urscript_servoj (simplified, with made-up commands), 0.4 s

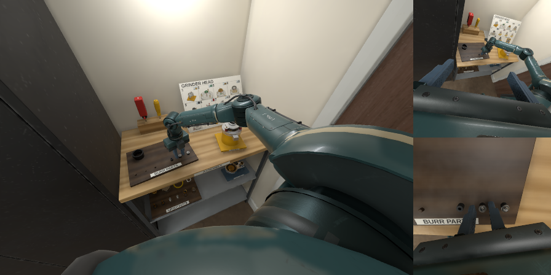R joints 76 34 -100 68 -94 70 34, 550 -234 35, 0 0 -100, 3 -100 0, 26. L joints 115 65 -41 121 -59 91 44, 295 182 587, 54 -59 -60, -60 -77 21, 110. Torso joints 488. Base. Head -38 42. Camera 95 -52 573, 58 -46 -67, -62 -78 0
right: servoj([1.3346, 0.5854, -1.7390, 1.1859, -1.6481, 1.2236, 0.6016])
right: rq_move(195)
left: servoj([2.0040, 1.1302, -0.7219, 2.1105, -1.0380, 1.5838, 0.7646])
left: rq_move(0)
set_torso([0.488])
set_base([0.000, 0.000, 0.0000])
set_head([-0.6690, 0.7324])

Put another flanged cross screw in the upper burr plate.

right: servoj([1.3353, 0.5862, -1.7387, 1.1878, -1.6480, 1.2246, 0.6027])
right: rq_move(232)
set_base([0.000, 0.000, 0.0006])
